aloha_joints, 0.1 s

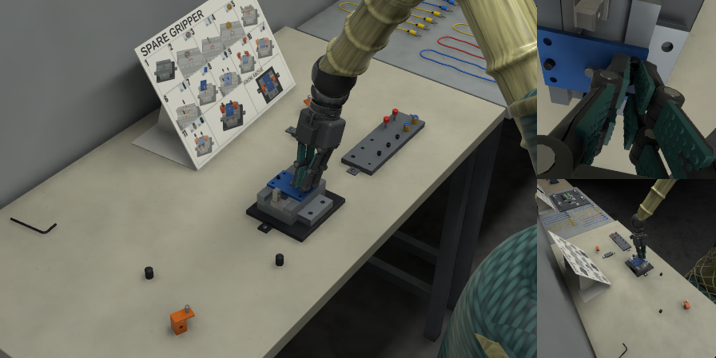R joints 141 6 -13 108 32 -41 52, 704 -313 85, 2 30 -96, -100 4 0, 8. Torso joints 612. Base. Camera -110 747 1164, 51 -59 -63, -75 -66 0
[2.458, 0.106, -0.231, 1.877, 0.561, -0.718, 0.908, 0.07, 0.612, 0.000, 0.000, 0.000]

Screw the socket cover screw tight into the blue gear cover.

[2.472, 0.045, -0.270, 1.940, 0.787, -0.597, 1.208, 0.00, 0.612, 0.000, 0.000, 0.000]
